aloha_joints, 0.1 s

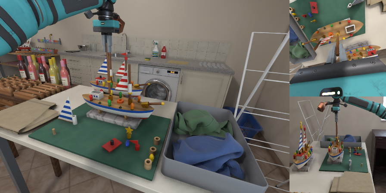R joints -6 23 48 0 109 6, 841 82 380, 0 0 -100, 0 100 0, 11. Base. Camera 276 -338 443, 86 33 -40, 38 -92 5
[-0.105, 0.405, 0.836, -0.001, 1.900, 0.105, 0.10, 0.000, 0.000, 0.000]

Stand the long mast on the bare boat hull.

[-0.108, 0.410, 0.850, 0.002, 1.877, 0.111, 0.00, 0.000, 0.000, 0.000]
